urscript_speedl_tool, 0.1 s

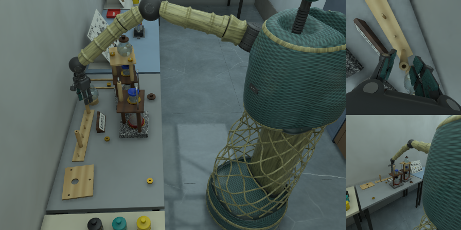R -479 1109 1288, 0 100 0, -75 0 67, 44. Base. Camera 1972, 2 69 72, 100 -2 0

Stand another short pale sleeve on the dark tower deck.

speedl(in_tool([0.001, 0.000, 0.013, 0.02, -0.01, 0.04]), a=5)
rq_move(154)
set_base([0.000, 0.000, 0.00])
